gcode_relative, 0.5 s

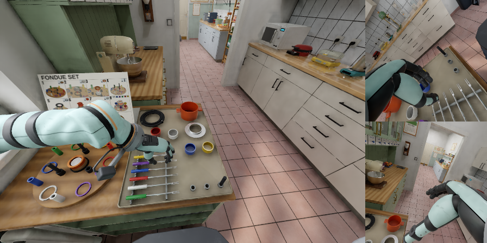R 398 -223 570, 36 41 -84, 91 -33 23, 81, tips 13 -10 103, 18 89 104, 3 90 105. L 338 31 178, 2 0 -100, -20 98 -1, 23, tips 13 -21 104, 20 -57 105, 6 -57 106. Base. Head -6 36. Camera 148 -10 519, 72 -9 -69, -11 -99 1

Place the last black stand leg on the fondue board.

T1 G91 G1 X-0.2 Y-0.9 Z-0.1
T2 G91 G1 X-19.7 Y-115.2 Z-24.3 A0.4 B0.4 C-10.7 S23.4
